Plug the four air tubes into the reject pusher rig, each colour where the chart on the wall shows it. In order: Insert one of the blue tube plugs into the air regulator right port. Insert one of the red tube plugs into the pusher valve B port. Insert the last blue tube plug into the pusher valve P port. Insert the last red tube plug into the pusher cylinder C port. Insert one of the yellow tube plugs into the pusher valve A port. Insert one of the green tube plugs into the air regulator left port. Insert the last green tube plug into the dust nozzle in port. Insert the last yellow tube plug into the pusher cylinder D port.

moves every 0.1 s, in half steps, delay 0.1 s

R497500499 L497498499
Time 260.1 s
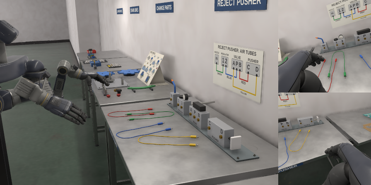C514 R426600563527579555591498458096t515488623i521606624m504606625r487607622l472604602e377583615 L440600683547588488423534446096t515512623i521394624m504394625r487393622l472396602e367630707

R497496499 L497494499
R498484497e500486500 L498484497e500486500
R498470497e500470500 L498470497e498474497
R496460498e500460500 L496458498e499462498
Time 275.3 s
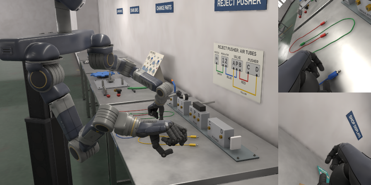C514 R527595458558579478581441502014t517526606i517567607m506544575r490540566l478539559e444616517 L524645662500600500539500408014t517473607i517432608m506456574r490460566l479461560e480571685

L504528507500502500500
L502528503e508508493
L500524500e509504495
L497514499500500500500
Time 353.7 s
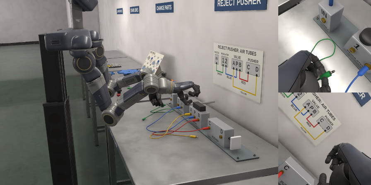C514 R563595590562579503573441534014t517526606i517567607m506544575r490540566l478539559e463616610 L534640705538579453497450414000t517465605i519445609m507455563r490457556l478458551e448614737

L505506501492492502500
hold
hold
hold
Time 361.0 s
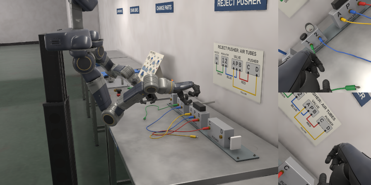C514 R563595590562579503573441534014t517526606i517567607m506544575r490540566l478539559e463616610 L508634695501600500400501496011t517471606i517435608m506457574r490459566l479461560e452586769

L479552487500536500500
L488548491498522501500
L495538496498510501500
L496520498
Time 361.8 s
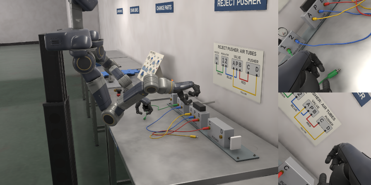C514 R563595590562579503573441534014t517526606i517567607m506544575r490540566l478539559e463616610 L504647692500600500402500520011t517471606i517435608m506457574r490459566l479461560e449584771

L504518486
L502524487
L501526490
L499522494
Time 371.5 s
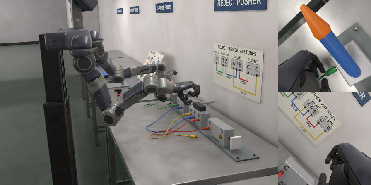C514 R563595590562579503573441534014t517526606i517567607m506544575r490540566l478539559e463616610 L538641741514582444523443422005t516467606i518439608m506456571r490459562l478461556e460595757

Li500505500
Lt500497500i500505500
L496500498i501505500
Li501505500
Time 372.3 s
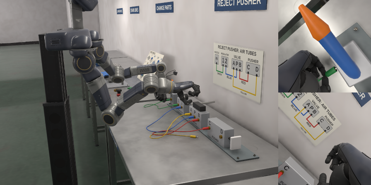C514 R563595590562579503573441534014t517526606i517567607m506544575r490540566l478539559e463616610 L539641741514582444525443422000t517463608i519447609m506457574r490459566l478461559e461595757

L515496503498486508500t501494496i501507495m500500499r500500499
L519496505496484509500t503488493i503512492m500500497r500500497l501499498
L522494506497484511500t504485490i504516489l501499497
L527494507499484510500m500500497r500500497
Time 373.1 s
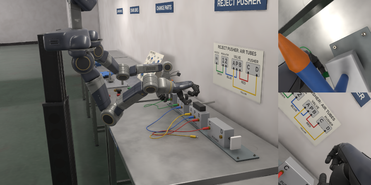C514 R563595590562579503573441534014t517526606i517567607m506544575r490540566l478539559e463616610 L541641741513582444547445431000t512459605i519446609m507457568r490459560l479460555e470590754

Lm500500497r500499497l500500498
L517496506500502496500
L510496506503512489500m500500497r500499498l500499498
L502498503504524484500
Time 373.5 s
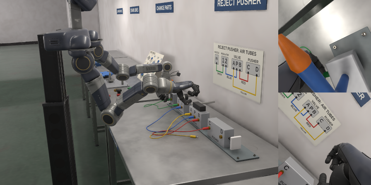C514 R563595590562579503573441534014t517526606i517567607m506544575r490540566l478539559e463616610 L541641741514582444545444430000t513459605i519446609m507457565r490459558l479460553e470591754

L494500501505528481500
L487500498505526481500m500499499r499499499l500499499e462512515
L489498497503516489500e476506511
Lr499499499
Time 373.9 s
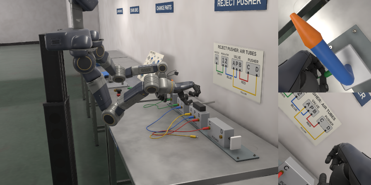C514 R564595590561579503574441534014t517526606i517567607m506544575r490540566l478539559e464616610 L540642741514582444524443422000t515458604i519449608m507456563r490458556l478459551e462594757

Lm500499500
hold
L496496498r500499500
hold
hold
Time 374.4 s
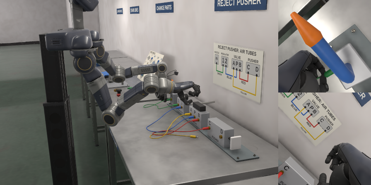C514 R564595590561579503574441534014t517526606i517567607m506544575r490540566l478539559e463616610 L540642741514582444524443422000t515458604i519449608m507455563r490457556l478458551e462594757

hold
Li503513491
Lt504493496i502509493m500500502r500501501l500500501
Lt503503502i500497498m500501505r500502503l500501503
Lt503511502i499488500m499501507r500503507l501502507
Lt502513502i498486500m499501508r500502508
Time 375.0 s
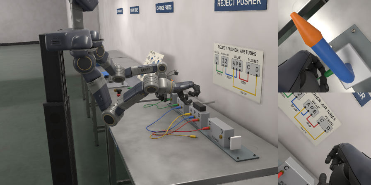C514 R563595590562579503573441534014t517526606i517567607m506544575r490540566l478539559e463616610 L540641741514582444523442422000t517462606i519445607m507456567r490459559l478460554e462594757

Lt501512501i498487500
Lt500505500i499495500m500501504l501501502
Lt500501500m500500502r500500502l500500502
Lt500499500i500502500
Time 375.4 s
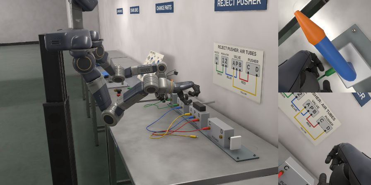C514 R563595590562579503573441534014t517526606i517567607m506544575r490540566l478539559e463616610 L540641741514582444524443422012t517473606i517433607m506457573r490460565l479461559e462594757

Lt500499500
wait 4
L499498498
hold
L499498498
hold
hold
R489500493504508500500 L486484503501502497500
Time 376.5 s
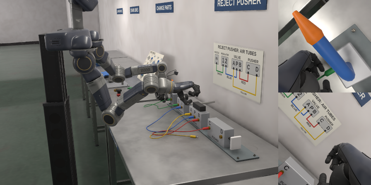C514 R563595590562579503573441534014t517526606i517567607m506544575r490540566l478539559e463616610 L540641741514582444524443422011t517472606i517435607m506457574r490460566l478461560e462594757

R479500484510520501500 L473470509505508493500
R470502476515532503500 L471466510513520479500
R463506468520542502500 L472468507520534466500
R459510461523550500500 L474470503527542459500e421520511
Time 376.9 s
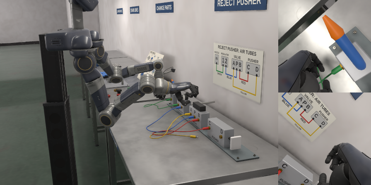C514 R559596586561579499579440514014t517526606i517568607m506544575r490540566l478539559e455619611 L536636743518584448508446416011t517471606i517435607m506457574r490460566l478461560e451597760

R458512459525556499500 L477472500532546459500e413518506
R457514460524558498500 L478472499534548460500e410518496
R456516459523556496500 L480472498534550460500e407514491
R455520457525556495500 L479472496536550463500e407508491
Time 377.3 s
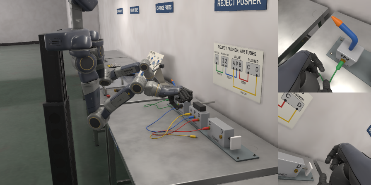C514 R550598578559580490576440475014t517526606i517568607m506544575r490540566l478539559e443621610 L531631744527587459468469411011t517471606i517435607m506457574r490460566l478461560e436600760

R454522455526556492500 L480472493537548465500e410498492
R450524453523554492500 L482472492540548465500e414484499
R449526451522552490500 L483470494543550466500e422454521
R448528449520548491500 L484470493543550471500e439416551
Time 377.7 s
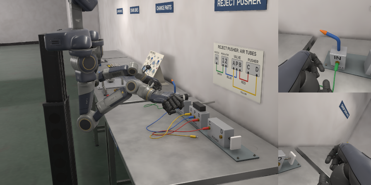C514 R540603568557579480554445437014t517526606i517568607m506544575r490540566l478539559e432622605 L528625743539588473432507427011t517471606i517435607m506457574r490460566l478461560e416600759

R447528452518544492500 L483470491544548472500e456400555
R452528456516536491500 L485466490545548474500e470400547
R459526461511528491500 L486464487547548478500e482406540
R468520468507520496500 L488462486546546480500e491414533
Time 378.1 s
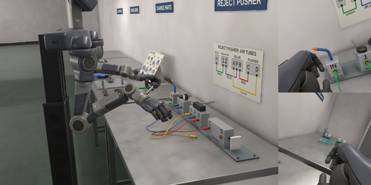C514 R529609558556578472526452416014t517526606i517568607m506544575r490540566l478539559e425621599 L525618743550586487416543466011t517471606i517435607m506457574r490460566l478461560e405579770

R475514477505512497500 L488460486543542482500e494428522
R486508487 L490462487539536487500e492446514
L491464489533528490500e493458508
L495468491526520492500e499468505
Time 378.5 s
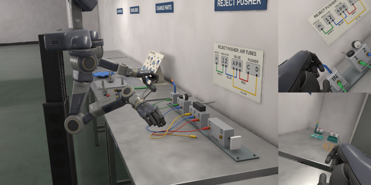C514 R524612553555578470516454412014t517526606i517568607m506544575r490540566l478539559e420621596 L523609740558582498419558511011t517471606i517435607m506457574r490460566l478461560e403563776

L497476495518514495500e497482502
L498486497e498490501
L499494498502502499500e503496501
Le500502500
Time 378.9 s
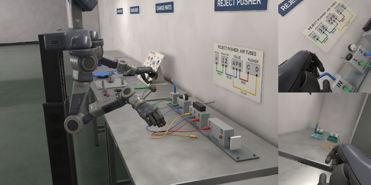C514 R524612553555578470516454412014t517526606i517568607m506544575r490540566l478539559e420620596 L522604739561579503423558528011t517471606i517435607m506457574r490460566l478461560e403557777

hold
hold
hold
L497500499
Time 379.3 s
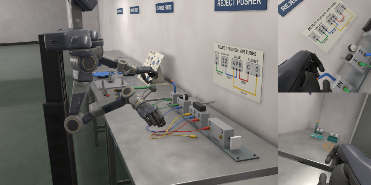C514 R524612553555578470516454412014t517526606i517568607m506544575r490540566l478539559e420620596 L522604739561579502424558528011t517471606i517435607m506457574r490460566l478461560e403558776

R496500498
R495498496
hold
hold
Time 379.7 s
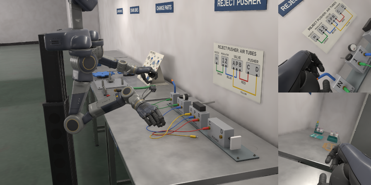C514 R523612552555578469516454412014t517526606i517568607m506544575r490540566l478539559e420620596 L522605739561579502424558528011t517471606i517435607m506457574r490460566l478461560e403558776

hold
B501500502
B501500509
B500500520
L497498499 B500500532
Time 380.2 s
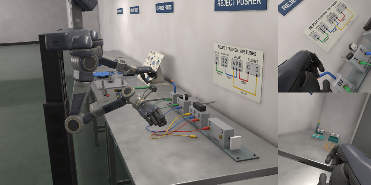C514 R526612554556578471518454413014t517526606i517568607m506544575r490540566l478539559e421620596 L521605741561579504423558527011t517471606i517435607m506457574r490460566l478461560e402558776

B500500542
B500500550
B500500557
B500499564
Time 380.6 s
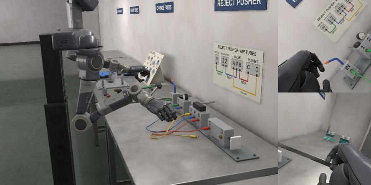C514 R538612571559578479530454416014t517526606i517568607m506544575r490540566l478539559e428620597 L508604756560579512420558516011t517471606i517435607m506457574r490460566l478461560e386558774

B500499570
B500500574
B500500576
B500500576
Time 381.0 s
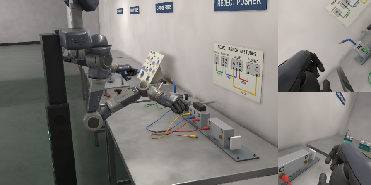C514 R555612605563578494550454426014t517526606i517568607m506544575r490540566l478539559e443620603 L479604776555579527419558495011t517471606i517435607m506457574r490460566l478461560e355558762

B500500576
B500499574
B500499570
B501500565
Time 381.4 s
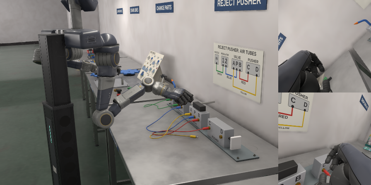C514 R562612635562578507564454438014t517526606i517568607m506544575r490540566l478539559e452620609 L453605787549579537421558479011t517471606i517435607m506457574r490460566l478461560e337558750

B501500559
B500500551
B500500542
B500500532
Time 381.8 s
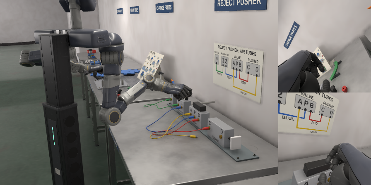C514 R564612663560578518574454451014t517526606i517568607m506544575r490540566l478539559e461620619 L428604792541579546427558464011t517471606i517435607m506457574r490460566l478461560e318558731

B500500522
B500500512
hold
hold
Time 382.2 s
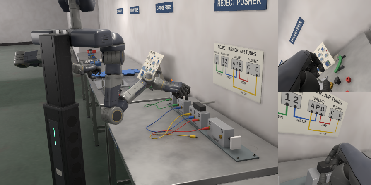C514 R563612670559578521576454454014t517526606i517568607m506544575r490540566l478539559e462620621 L422604792539579547429558461011t517471606i517435607m506457574r490460566l478461560e315558727

hold
R499500498
hold
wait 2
R501500481504508500500
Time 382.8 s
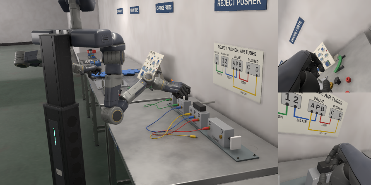C514 R563612670559578521576454454014t517526606i517568607m506544575r490540566l478539559e462620621 L422604792539579547428558461011t517471606i517435607m506457574r490460566l478461560e315558727

R500500463510518497500
R499504443516530496500
R499508427524538498500
R499510418528544500500
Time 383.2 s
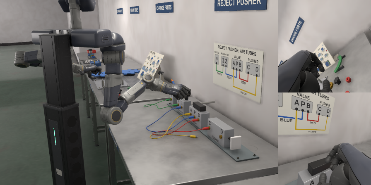C514 R563613660564575518566458437014t517526606i517568607m506544575r490540566l478539559e461620618 L422604792539579547428558461011t517471606i517435607m506457574r490460566l478461560e315558727

R500514415530548504500
R501518417531548510500
R502522418531548514500
R502526423528548521500
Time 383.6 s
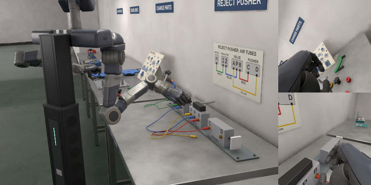C514 R563617639566575511535482408014t517526606i517568607m506544575r490540566l478539559e459621624 L422604792539579547428558461011t517471606i517435607m506457574r490460566l478461560e315558727

R499530427527548526500
R500532431524548530500
R501536437521548536500
R500542444517546541500
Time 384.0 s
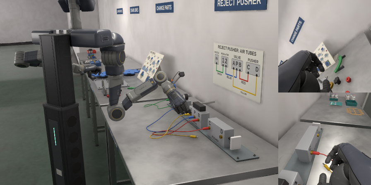C514 R563624625553585505505503400014t517526606i517568607m506544575r490540566l478539559e465622643 L422604792539579547428558461011t517471606i517435607m506457574r490460566l478461560e315558727

R502546451513544543500
R503550457510542545500
R502550464505540545500
R501548474501532538500
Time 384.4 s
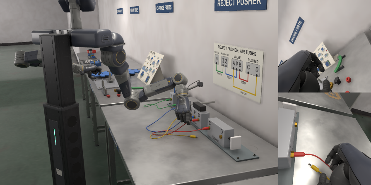C514 R562637614518598501465508407014t517526606i517568607m506544575r490540566l478539559e493611666 L422604792539579547428558461011t517471606i517435607m506457574r490460566l478461560e315558727

R502546483499524531500
R499540491500516521500
R500534496500508512500
R499520498
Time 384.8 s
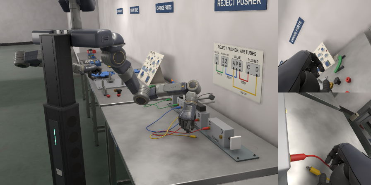C514 R561646612500600500452500412014t517526606i517568607m506544575r490540566l478539559e502607665 L422604792539579547428558461011t517471606i517435607m506457574r490460566l478461560e315558727

R499506498500502500500
hold
hold
hold
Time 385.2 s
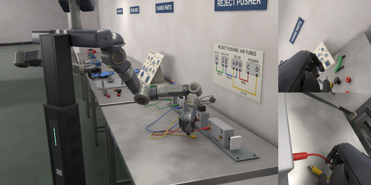C514 R561647612500600500452500413014t517526606i517568607m506544575r490540566l478539559e502607665 L422604792539579547428558461011t517471606i517435607m506457574r490460566l478461560e315558727

R504508500500496500500
R510518501500492500500
R510524501500492500500
R507526500500492500500
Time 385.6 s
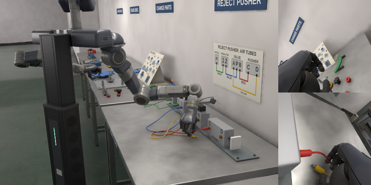C514 R563649612500600500455500411014t517526606i517568607m506544575r490540566l478539559e502607665 L422604792539579547428558461011t517471606i517435607m506457574r490460566l478461560e315558727

R502522499
R499516498
hold
Ri500500501
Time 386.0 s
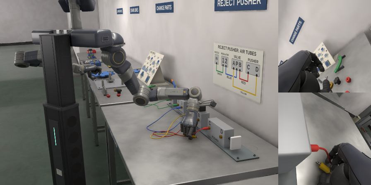C514 R563653612500600500457500410014t517526606i517567607m506544574r490540566l478539559e501608664 L422604792539579547428558461011t517471606i517435607m506457574r490460566l478461560e315558727

hold
Rt501500500
R499506498
R499510498
R499514498
Rt500500501i499501502
hold
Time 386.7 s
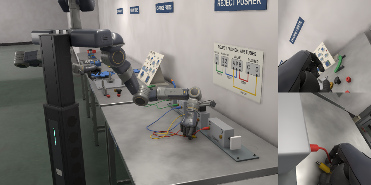C514 R563653612501600499457500410014t517527606i517567607m506544574r490540566l478539559e501608664 L422604792539579547429558461011t517471606i517435607m506457574r490460566l478461560e315558727

Rm500500499
Ri499501503
R499512498t500503501i500497502
R499508498501506502500t500504500i500496501m500500501
R499504498501512502500t500505500i500496501
R499502498501510502500i500496500
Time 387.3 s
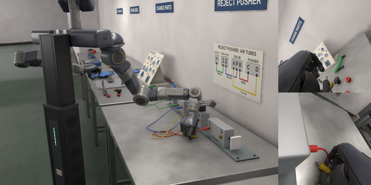C514 R563653612500600499453499412009t517530606i518564607m506543574r490540566l478539559e503607664 L422604792539579547428558461011t517471606i517435607m506457574r490460566l478461560e315558727

R500502500i500496501
Rt500501500i500496500
Rt500502501i500496501
Rt500503500i500496500
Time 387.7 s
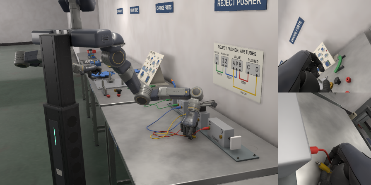C514 R563653612500600499452499412004t517532606i518560607m506543574r490540566l478539559e503607664 L422604792539579547428558461011t517471606i517435607m506457574r490460566l478461560e315558727

Rt500503500i500496500
Rt501504498i501496498r500500499
Rt502514492i503486492m500500497r500500497l501500498
Rt504523485i505479485
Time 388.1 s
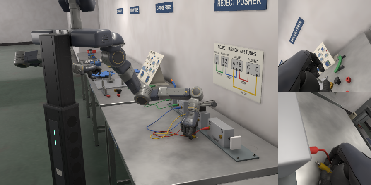C514 R563653612500600499452499412001t517534606i518558607m506543574r490540566l478539559e503607664 L422604792539579547428558461011t517471606i517435607m506457574r490460566l478461560e315558727

Rt504525483i506477483m500500497r500500497l501501497
Ri505478484m500500497r500500497
R498492497502500499500m500500497r500500497l501501498
R498476492502498499500i505477484m500500497r500500497l500500498e502494508
